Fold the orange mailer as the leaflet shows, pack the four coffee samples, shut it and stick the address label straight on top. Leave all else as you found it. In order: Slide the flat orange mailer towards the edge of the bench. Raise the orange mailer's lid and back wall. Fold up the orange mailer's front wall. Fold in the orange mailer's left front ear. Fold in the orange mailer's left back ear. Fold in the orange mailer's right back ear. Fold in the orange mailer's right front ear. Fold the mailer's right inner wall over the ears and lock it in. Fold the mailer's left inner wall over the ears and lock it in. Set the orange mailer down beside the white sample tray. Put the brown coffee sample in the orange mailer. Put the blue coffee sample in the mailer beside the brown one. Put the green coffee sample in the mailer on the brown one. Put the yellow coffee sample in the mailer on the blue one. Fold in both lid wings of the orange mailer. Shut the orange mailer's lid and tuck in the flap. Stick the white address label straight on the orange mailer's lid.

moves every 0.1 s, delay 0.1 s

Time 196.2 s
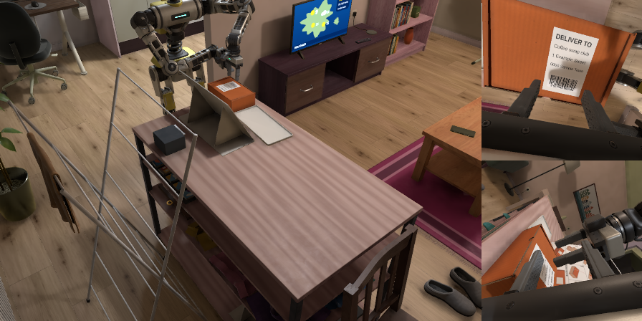C539 R488760789552501415489401492060e398768798 L490767765495600496441500581079e509694836

R496489504 L504468489498500504500
L503476491498500503500
R500500500 L501488495
L500496498
hold
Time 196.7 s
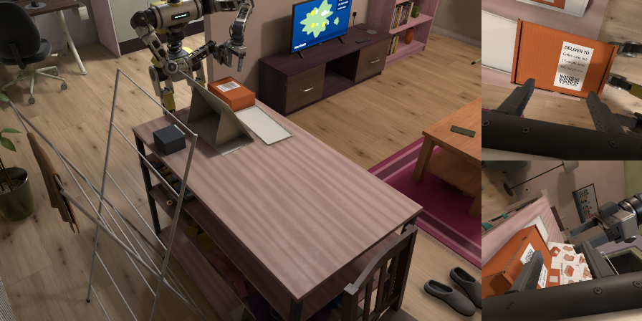C539 R486755790552501415489401492060e398768798 L492751761488599492441500581080e508690836

hold
hold
hold
L501501501
hold
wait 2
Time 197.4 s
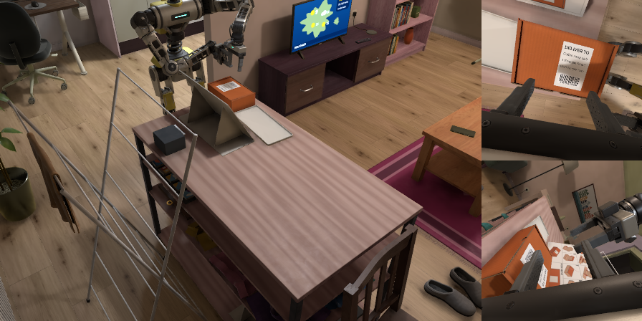C539 R486755791552501415489401492060e398768798 L492751761488599492441500581080e508690836

hold
hold
hold
hold
hold
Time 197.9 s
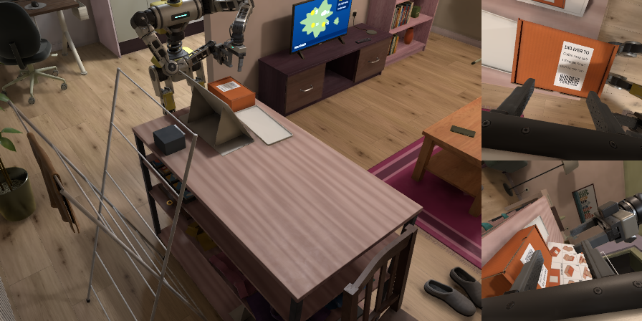C539 R486755791552501415489401492060e398768798 L492752761488599492441500581080e508690836

hold
hold
hold
hold
hold
